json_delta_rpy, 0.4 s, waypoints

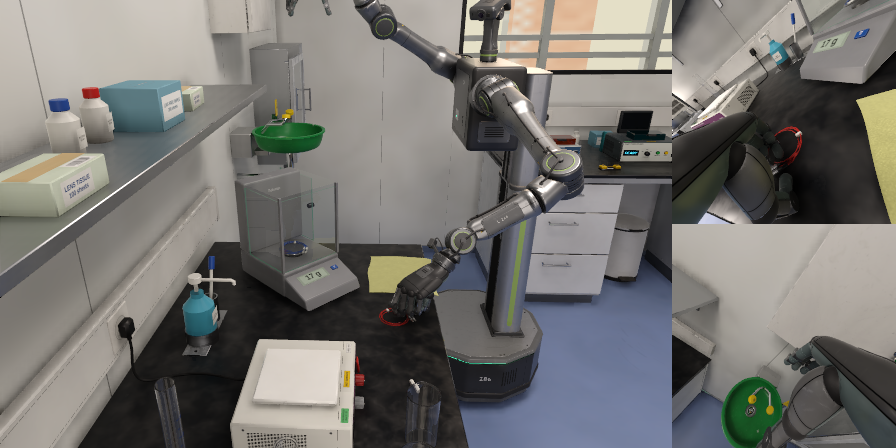R 709 37 767, 0 0 -100, 100 0 0, 114, tips 18 -13 147, 25 124 148, 5 125 149, -15 125 145, -33 123 122. L 379 816 -2, 10 6 -99, -86 -49 -12, 14, tips 20 -33 127, 21 -78 129, 7 -52 88, -12 -48 79, -26 -47 71. Camera 501 1993 761, 6 -92 -39, -100 -6 -1

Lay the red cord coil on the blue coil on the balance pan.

{"right": {"position": {"x": 0.4, "y": 0.8, "z": -0.1}, "rotation": {"roll": 0.0, "pitch": -0.1, "yaw": 0.0}}, "left": {"position": {"x": 0.5, "y": 0.5, "z": -1.6}, "rotation": {"roll": 0.1, "pitch": -0.1, "yaw": 0.0}, "grip": 0.06, "thumb": {"thumb_x": 0.2, "thumb_y": -4.6, "thumb_z": 1.1}, "index": {"index_x": 0.0, "index_y": 6.8, "index_z": 0.6}, "middle": {"middle_x": 0.4, "middle_y": 0.5, "middle_z": -0.4}, "ring": {"ring_x": -0.1, "ring_y": 0.2, "ring_z": 0.4}, "little": {"little_x": 0.2, "little_y": -0.1, "little_z": 0.0}}}
